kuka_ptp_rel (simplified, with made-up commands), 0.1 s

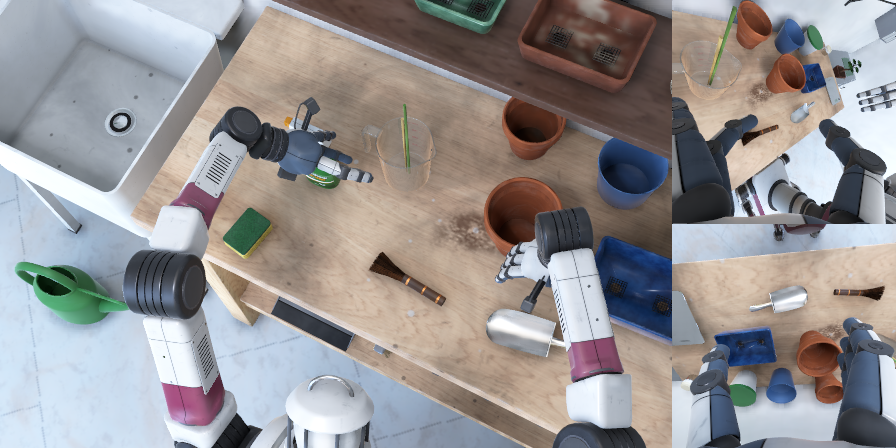R joints 151 17 49 71 -37 -92 -54, 574 -148 1216, 0 0 -100, 0 100 0, 126, tips 0 -75 145, 23 74 147, 0 74 147, -23 74 147. L joints 166 16 -12 87 48 -65 37, 624 251 1221, 37 -70 -61, -40 -71 58, 72, tips 0 51 145, 23 -102 130, 0 -39 147, -23 -102 130. Torso joints 181. Camera 43 -209 2716, 29 27 -92, 47 -87 -10

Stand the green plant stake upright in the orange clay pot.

R: PTP_REL {A1 0.02, A2 0.04, A3 -0.01, A4 0.05, A5 -0.01, A6 0.01, A7 0.01}
L: PTP_REL {A1 -0.60, A2 1.60, A3 1.89, A4 -0.19, A5 1.62, A6 3.42, A7 -4.57}
L: GRIP(60.5)
L: SET_thumb({thumb_x 0.0, thumb_y -2.6, thumb_z -0.3})
L: SET_middle({middle_x 0.0, middle_y 3.4, middle_z 0.0})
